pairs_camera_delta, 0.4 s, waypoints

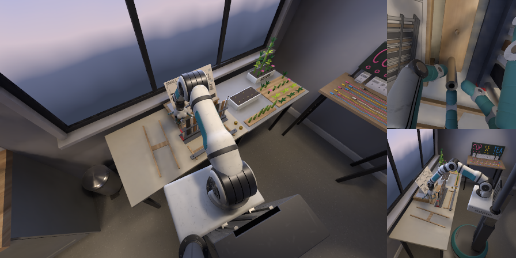R -94 -65 1140, 0 55 83, -19 82 -54, 31, tips 0 -23 147, 113 -37 129, 14 19 147, -13 19 147, -113 -37 129. Base. Camera 1015, 0 -55 -83

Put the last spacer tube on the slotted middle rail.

position x=+0 y=+0 z=+0 rotation rx=-0.1 ry=+0.1 rz=+0.4 grip=-15 thumb thumb_x=+0 thumb_y=+10 thumb_z=+0 index index_x=-1 index_y=+1 index_z=+1 middle middle_x=-4 middle_y=-6 middle_z=+0 ring ring_x=+4 ring_y=-6 ring_z=+0 little little_x=+0 little_y=+0 little_z=+0 | base forward=+1 left=+0 turn_left=+0.0
